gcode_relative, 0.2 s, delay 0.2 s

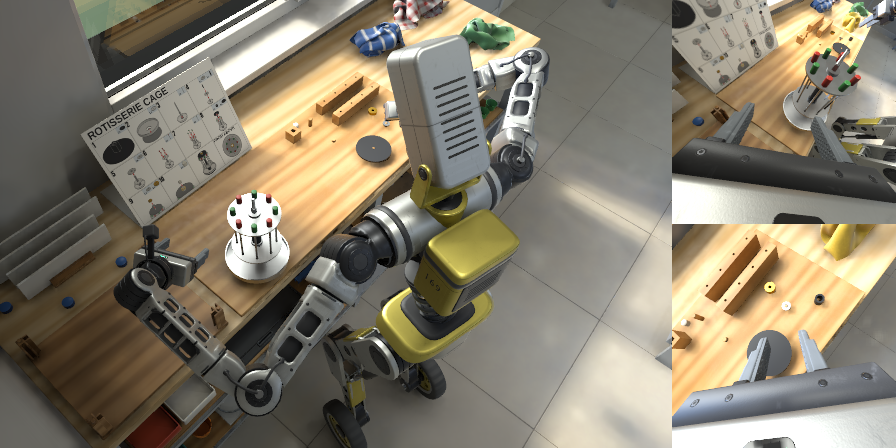R 464 -275 158, 52 -27 -81, -44 -90 2, 40. L 312 461 253, 53 -62 -57, -76 -65 0, 80. Base. Camera -369 621 1276, 44 -38 -81, -57 -82 7

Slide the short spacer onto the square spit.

T1 G91 G1 X12.1 Y-41.7 Z-16.6 A-0.1 B-0.9 C-6.7 S40.4
